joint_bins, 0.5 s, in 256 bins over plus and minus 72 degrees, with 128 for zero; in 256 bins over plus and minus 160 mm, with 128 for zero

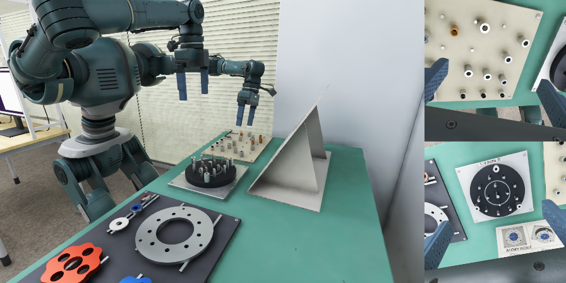R joints 108 14 -88 92 -72 96 -101, 417 1 265, 0 0 -100, 0 100 0, 110. L joints 84 54 -86 90 -79 84 33, 485 253 113, -8 -26 -96, -3 -97 26, 110. Torso joints 372. Base. Camera 780 -574 363, -44 82 -35, 89 46 -3

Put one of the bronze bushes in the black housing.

128 128 128 128 128 128 128 255 136 127 121 127 114 135 133 255 128 128 128 128
